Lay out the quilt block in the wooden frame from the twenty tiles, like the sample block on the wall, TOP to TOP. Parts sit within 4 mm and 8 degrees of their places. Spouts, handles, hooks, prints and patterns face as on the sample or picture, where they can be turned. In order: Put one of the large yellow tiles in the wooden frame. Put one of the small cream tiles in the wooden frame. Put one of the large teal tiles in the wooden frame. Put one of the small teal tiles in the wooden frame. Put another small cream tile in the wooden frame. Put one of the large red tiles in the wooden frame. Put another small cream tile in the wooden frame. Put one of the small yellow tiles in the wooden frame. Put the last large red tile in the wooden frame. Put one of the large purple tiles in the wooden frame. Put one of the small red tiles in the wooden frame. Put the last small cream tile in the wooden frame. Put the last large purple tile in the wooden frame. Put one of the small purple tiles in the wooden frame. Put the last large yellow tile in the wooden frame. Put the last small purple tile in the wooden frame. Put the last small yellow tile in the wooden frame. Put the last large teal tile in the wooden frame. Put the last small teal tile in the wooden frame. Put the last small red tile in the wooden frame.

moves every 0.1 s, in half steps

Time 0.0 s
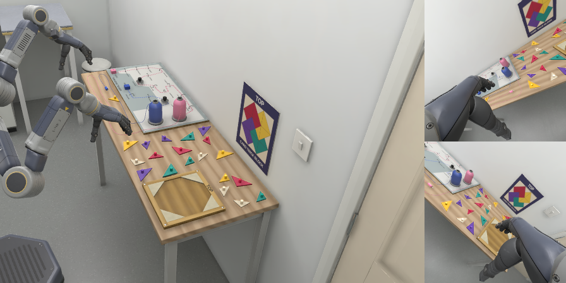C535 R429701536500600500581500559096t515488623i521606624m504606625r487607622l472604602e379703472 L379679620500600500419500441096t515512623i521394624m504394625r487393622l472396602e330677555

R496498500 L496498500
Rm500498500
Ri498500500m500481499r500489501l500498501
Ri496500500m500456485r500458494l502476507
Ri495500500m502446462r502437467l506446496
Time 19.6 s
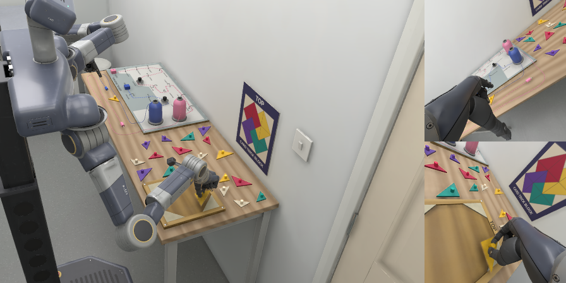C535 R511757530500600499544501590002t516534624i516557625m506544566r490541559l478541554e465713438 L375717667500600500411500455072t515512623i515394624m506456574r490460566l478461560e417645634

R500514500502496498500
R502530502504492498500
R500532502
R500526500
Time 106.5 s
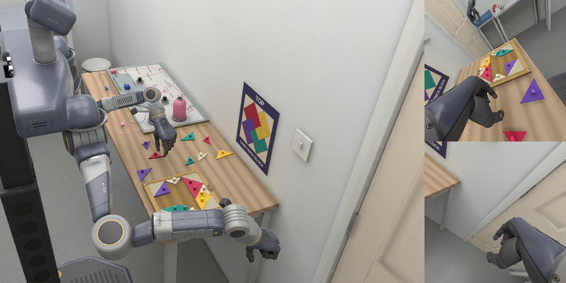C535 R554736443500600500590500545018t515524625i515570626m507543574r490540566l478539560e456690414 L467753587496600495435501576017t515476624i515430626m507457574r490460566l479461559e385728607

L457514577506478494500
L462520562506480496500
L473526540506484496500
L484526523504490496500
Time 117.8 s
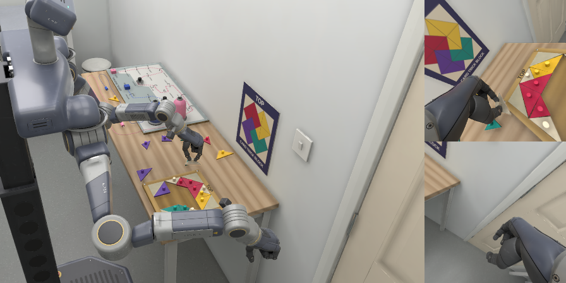C535 R554736443500600500590500545018t515524625i515570626m507543574r490540566l478539560e456690414 L500751572500600501400500503001t515466624i516442625m506456567r490459560l478460554e406725602

L477500450500538500500
L475500452500536500500
L473498450498536500500
L471500450498536500500e501494508
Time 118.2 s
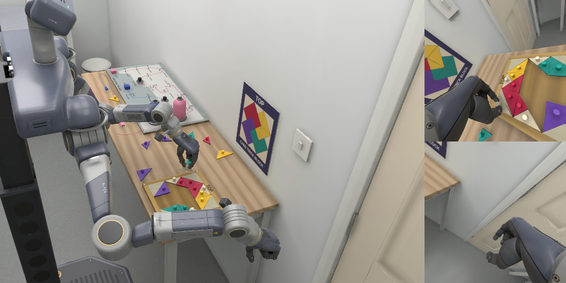C535 R554736443500600500590500545018t515524625i515570626m507543574r490540566l478539560e456690414 L495751561500600500405500531001t515466624i516442625m506456567r490459560l478460554e404726601

L471500452500538500500e503494508
L469498452500538500500e506496504
L467500450500536502500
L467500450500536502500
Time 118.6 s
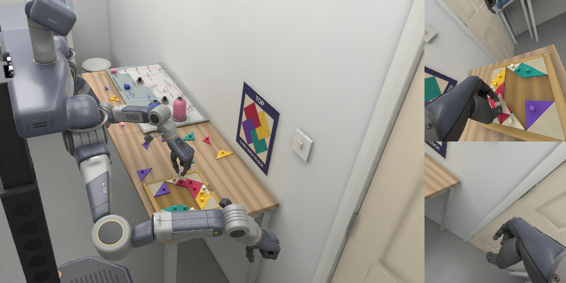C535 R554736443500600500590500545018t515524625i515570626m507543574r490540566l478539560e456690414 L489752550500600501417499556001t515466624i516442625m506456567r490459560l478460554e405725603

L467500450498538500500
L465502452498538500500
L463504451500536500500
L463504451500536500500
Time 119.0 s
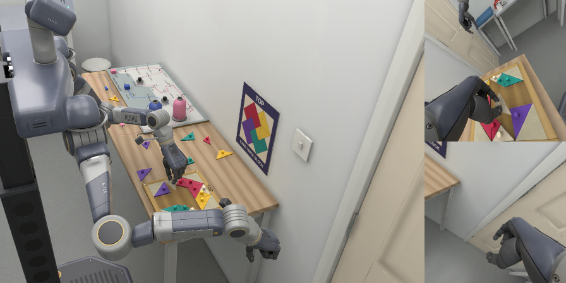C535 R554736443500600500590500545018t515524625i515570626m507543574r490540566l478539560e456690414 L482752539500600501436500577001t515466624i516442625m506456567r490459560l478460554e407725602

L463506451500536500500
L465510454500536500500
L469514458500534500500
L474516468498528500500
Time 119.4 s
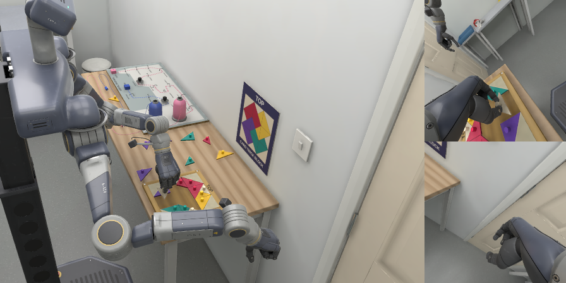C535 R554736443500600500590500545018t515524625i515570626m507543574r490540566l478539560e456690414 L475755529500600501459499591001t515466624i516442625m506456567r490459560l478460554e410724601

L481516479498520500500
L489516489500514500500
L494510496500508500500
L496502500
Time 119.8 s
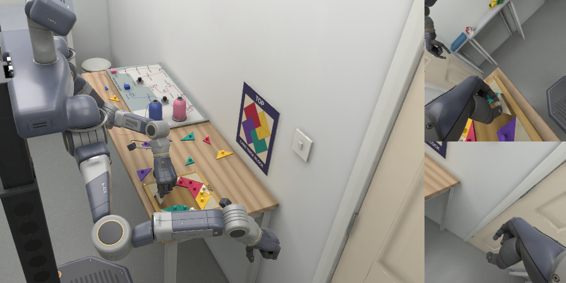C535 R554736443500600500590500545018t515524625i515570626m507543574r490540566l478539560e456690414 L474758526500600500467500595001t515466624i516442625m506456567r490459560l478460554e410724600

hold
hold
L500512500500498500500e500498502
L500524498500496500500
L500528500
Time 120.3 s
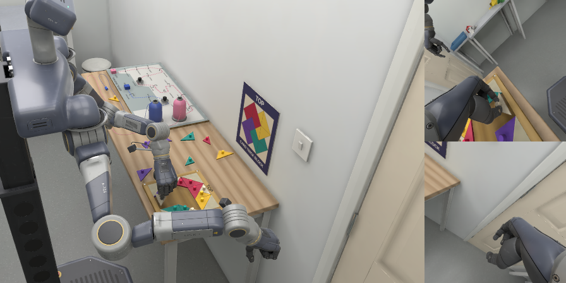C535 R554736443500600500590500545018t515524625i515570626m507543574r490540566l478539560e456690414 L474760526500600500466500594001t515466624i516442625m506456567r490459560l478460554e410724600

L498524500
L494514502
L492506501
hold
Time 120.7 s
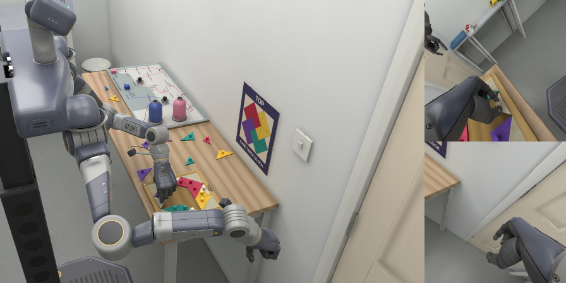C535 R554736443500600500590500545018t515524625i515570626m507543574r490540566l478539560e456690414 L473764526500600500466500594001t515466624i516442625m506456567r490459560l478460554e408725599

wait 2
L498500500t500498499i500502499
Lt499500500i500501500
Lt500501500i500498500
L496500502t500503500i499497500
Lt500504500i499496500
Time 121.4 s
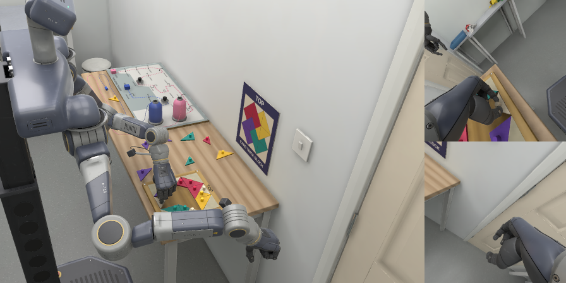C535 R554736443500600500590500545018t515524625i515570626m507543574r490540566l478539560e456690414 L473765526500600500466500594005t515468624i516440625m506456567r490459560l478460554e408725599

L498496502t500508500i499491500m500500502r500500502l500500501
L498482500i499491500l500500502
L496466504m500500502l500500503
L493456522i500497500m500500502r500500502l500500502
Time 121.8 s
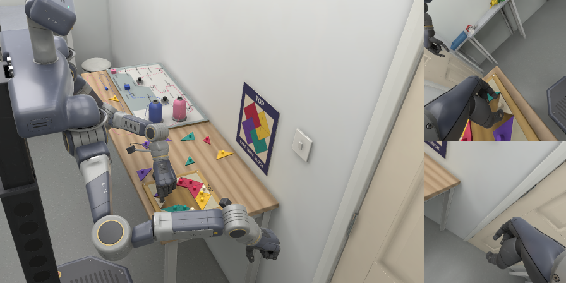C535 R554736443500600500590500545018t515524625i515570626m507543574r490540566l478539560e456690414 L473760527500600500466500594016t515475624i515431625m506456569r490459562l478460557e409725600

L485454545500502500500m500500502l500500502
L475464571500504500500m500500502r500500502
L468478588500504500500m500500502r500500502e448504531
L458490593500504500500m500500502r500500502l501501501e436508526
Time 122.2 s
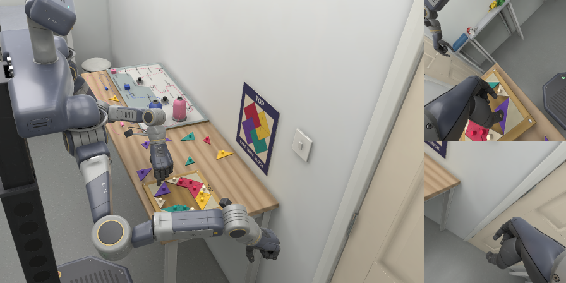C535 R554736443500600500590500545018t515524625i515570626m507543574r490540566l478539560e456690414 L468753543501600500468500595017t515476624i515430625m507457572r490459564l478460558e401725605

L452498593500504500500m500500502e429510517
L446504589500506502500m500500502r500501501
L440508582500506502500l500501501
L443514570
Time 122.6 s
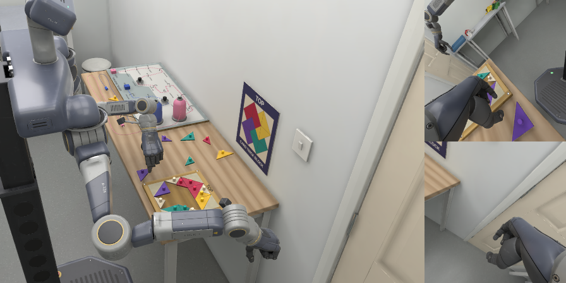C535 R554736443500600500590500545018t515524625i515570626m507543574r490540566l478539560e456690414 L457754561501600500471501596017t515476624i515430625m507457574r490460566l479461560e384728606

L450520557500504502500
L465526540
L478526523
L489518509
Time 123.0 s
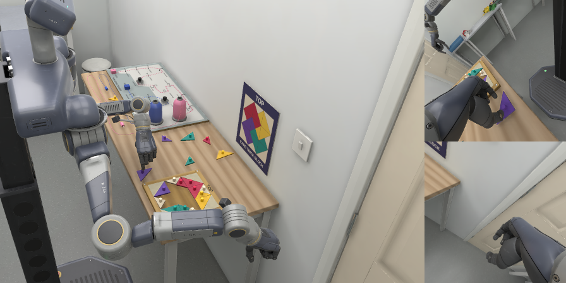C535 R554736443500600500590500545018t515524625i515570626m507543574r490540566l478539560e456690414 L450759569500600499472501596017t515476624i515430625m507457574r490460566l478461560e374730602

hold
hold
hold
L498514502502502500500t500497500i500503500
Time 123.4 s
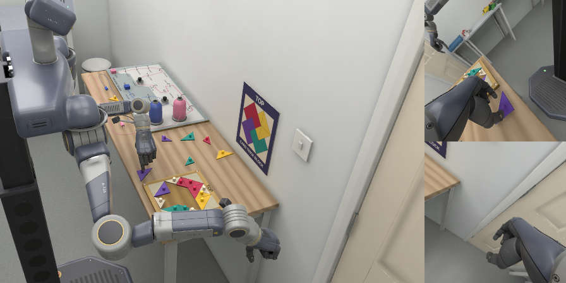C535 R554736443500600500590500545018t515524625i515570626m507543574r490540566l478539560e456690414 L450760569500600500472500596017t515475624i515430625m507457574r490460566l478461560e374730602

L498528504t500490500i501511500
L498530502t500490500i501511500
L496524500t500496500i500506500
L498514500t500497499i500504498m500500499r500500499l500499499
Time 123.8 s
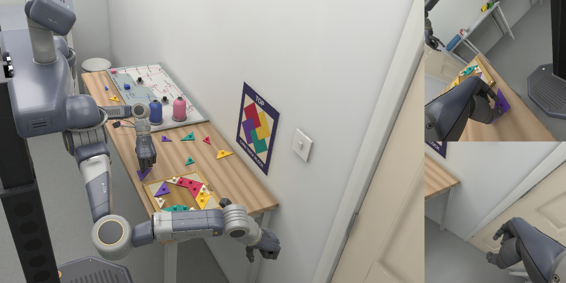C535 R554736443500600500590500545018t515524625i515570626m507543574r490540566l478539560e456690414 L450766569500600500473500596003t515467624i516440625m507457574r490460566l478461560e373731600

L498504502t500500501i500503500m500500501r500500501
Lt500498501r500500501
Lt500499500i500501500m499500500r500499500
Lt501497498i501503498m500500497r500500497l501500498
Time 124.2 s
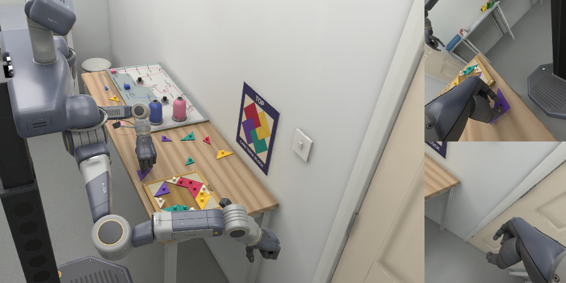C535 R554736443500600500590500545018t515524625i515570626m507543574r490540566l478539560e456690414 L450766569500600500473500596002t515467624i516442625m506457574r490460566l478460559e373731600

hold
Lt501493499i501506499m500500497r500500497l501500498
L498500500t500493499m500500497r500500497l500500498
L498498500t500494499m500500497l500500498
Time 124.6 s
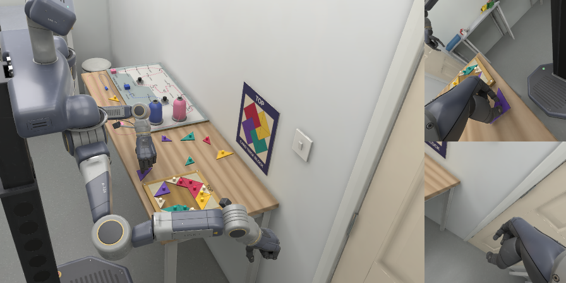C535 R554736443500600500590500545018t515524625i515570626m507543574r490540566l478539560e456690414 L450766569500600500473500596001t515466624i516443625m506457570r491460562l479460556e373731600

L498484500m500500497r500499498l500500498
L498466500500498500500m500500497r499499498l500499498
L502462500500490500500
L508466497500480500500
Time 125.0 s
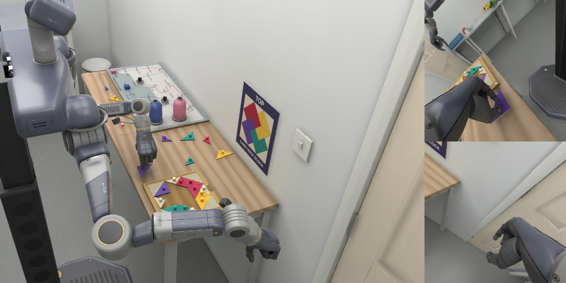C535 R554736443500600500590500545018t515524625i515570626m507543574r490540566l478539560e456690414 L451760569500600501468499595001t515466624i516443625m506456567r490459560l478459554e374730601

L525470492500470500500
L543474485500466500500
L555482482500464498500
L559488480500464498500
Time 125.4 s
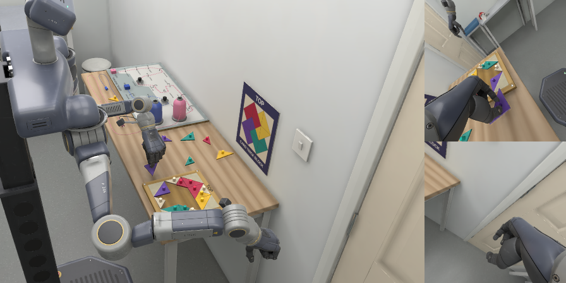C535 R554736443500600500590500545018t515524625i515570626m507543574r490540566l478539560e456690414 L461755565500600501445499584001t515466624i516443625m506456566r490459560l478459554e379731601

L558490478498464498500
L555492480500464498500
L553494479500462500500
L549496479500462500500
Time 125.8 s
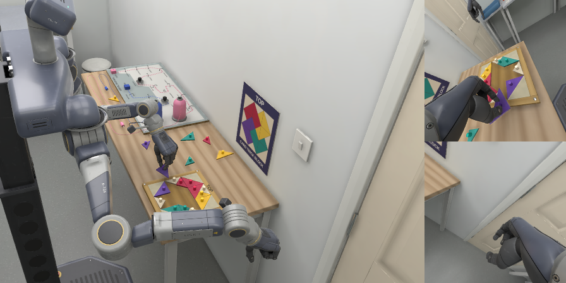C535 R554736443500600500590500545018t515524625i515570626m507543574r490540566l478539560e456690414 L474753560499600500424499565001t515466624i516443625m506456566r490459560l478459554e387730601

L543498479500464498500
L539498481500464498500
L533498482500464498500
L527498482500464498500e523498491
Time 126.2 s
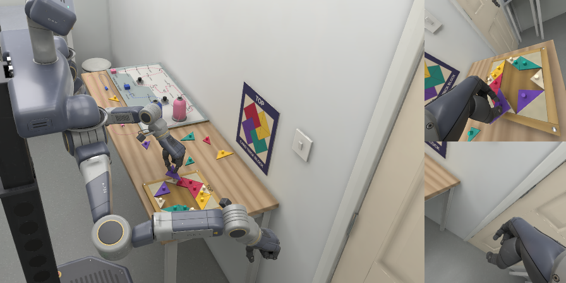C535 R554736443500600500590500545018t515524625i515570626m507543574r490540566l478539560e456690414 L483753556499600500410499543001t515466624i516443625m506456566r490459560l478459554e394730600

L521500481500462498500e521500489
L515500483500462498500
L509500483500464498500
L505500482500464498500
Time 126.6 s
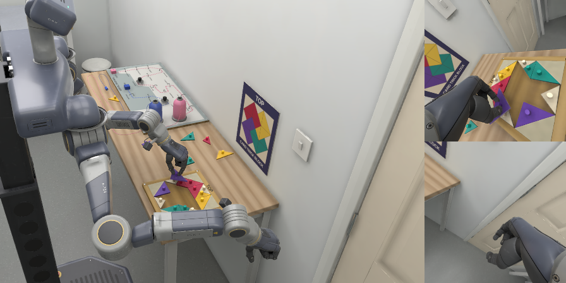C535 R554736443500600500590500545018t515524625i515570626m507543574r490540566l478539560e456690414 L486753552500600500401500516001t515466624i516443625m506456566r490459560l478459554e398730596

L499502484500464500500
L495502486498464500500
L493504486498464500500
L491506485500464500500
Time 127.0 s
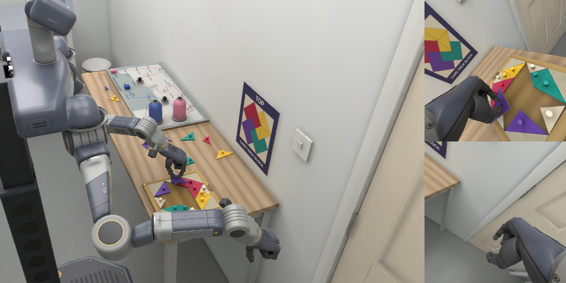C535 R554736443500600500590500545018t515524625i515570626m507543574r490540566l478539560e456690414 L486754548500600500401500489001t515466624i516443625m506456566r490459560l478459554e401731592

L489508487502468500500
L491510491500472500500
L492510495500478498500t502494498m500499500r500499499
L494510498500486498500
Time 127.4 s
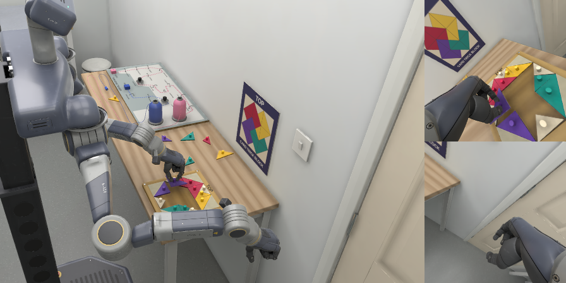C535 R554736443500600500590500545018t515524625i515570626m507543574r490540566l478539560e456690414 L485757547501600500405501470001t516465624i516443626m506456566r490459559l478459554e402731588

L496506498500494500500
hold
hold
L498512502504504496500
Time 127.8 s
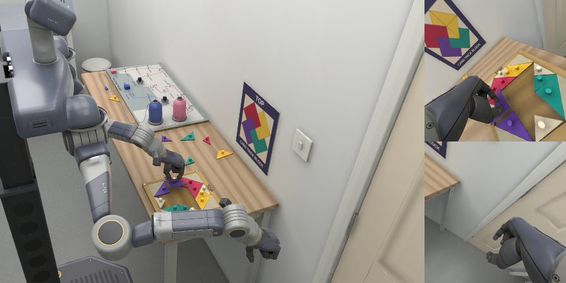C535 R554736443500600500590500545018t515524625i515570626m507543574r490540566l478539560e456690414 L485757546501600500405501468001t516465624i516443626m507456566r490458559l478459553e403731588

L498526502507506492500
L496528502504504494500e482506501
L496524502
L496516506
